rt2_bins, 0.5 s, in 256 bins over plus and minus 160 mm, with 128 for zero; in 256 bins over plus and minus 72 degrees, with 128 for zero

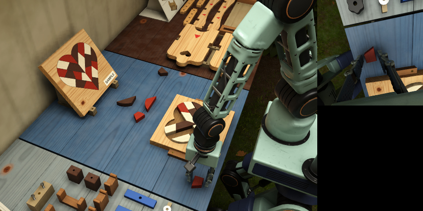R 237 209 836, 0 0 -100, 100 8 0, 44. Base. Camera 138 769 1735, 28 -64 -71, -91 -41 1

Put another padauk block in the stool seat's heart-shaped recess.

0 128 128 128 128 128 128 209 128 128 128
